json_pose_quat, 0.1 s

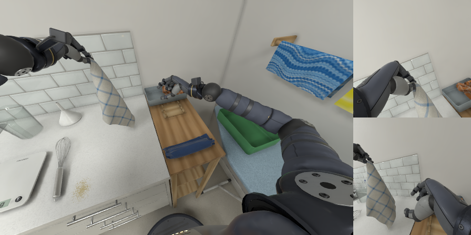R 597 -126 1121, 25 82 -52, 91 -1 42, 26, tips 15 18 124, 15 75 126, 6 44 74, -10 40 66, -22 39 60. L 658 107 1272, 53 -38 -76, -82 1 -58, 0, tips 14 -40 125, 17 -51 126, 6 -45 63, -10 -43 56, -22 -42 51. Base. Head -20 46. Camera 126 -28 1442, 66 -24 -72, -34 -94 0
{"right": {"position": [0.597, -0.126, 1.121], "rotation": [0.180, -0.545, -0.681, -0.455], "gripper": 0.026, "thumb": [0.015, 0.018, 0.124], "index": [0.015, 0.075, 0.126], "middle": [0.006, 0.044, 0.074], "ring": [-0.010, 0.040, 0.066], "little": [-0.022, 0.039, 0.060]}, "left": {"position": [0.658, 0.107, 1.272], "rotation": [0.079, -0.618, 0.705, -0.339], "gripper": 0.000, "thumb": [0.014, -0.040, 0.125], "index": [0.017, -0.051, 0.126], "middle": [0.006, -0.045, 0.063], "ring": [-0.010, -0.043, 0.056], "little": [-0.022, -0.042, 0.051]}, "base": [0.000, 0.000, 0.000], "head": [-0.350, 0.797]}

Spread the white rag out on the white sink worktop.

{"right": {"thumb": [0.014, 0.018, 0.125], "ring": [-0.010, 0.040, 0.065], "little": [-0.021, 0.039, 0.060]}, "left": {"position": [0.658, 0.107, 1.273], "thumb": [0.018, -0.066, 0.114], "index": [0.021, -0.026, 0.114], "little": [-0.021, -0.041, 0.051]}}
